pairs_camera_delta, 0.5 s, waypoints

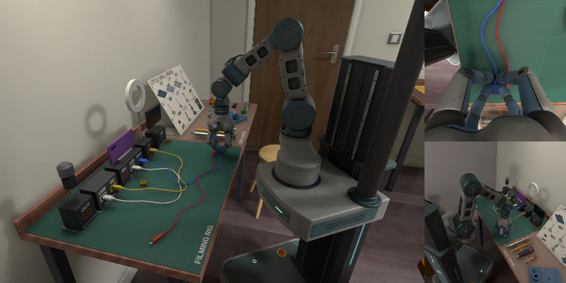R 35 28 1094, -1 90 45, -50 -39 78, 24, tips 0 -19 154, 16 0 153, 0 24 156, -23 0 157. Base. Camera 1361, 0 -89 -46

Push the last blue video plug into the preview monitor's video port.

position x=-39 y=-4 z=+6 rotation rx=+0.8 ry=-4.2 rz=-2.3 grip=-15 thumb thumb_x=+0 thumb_y=+0 thumb_z=+0 index index_x=+0 index_y=+0 index_z=+0 middle middle_x=+0 middle_y=-9 middle_z=-3 ring ring_x=+10 ring_y=+0 ring_z=-4
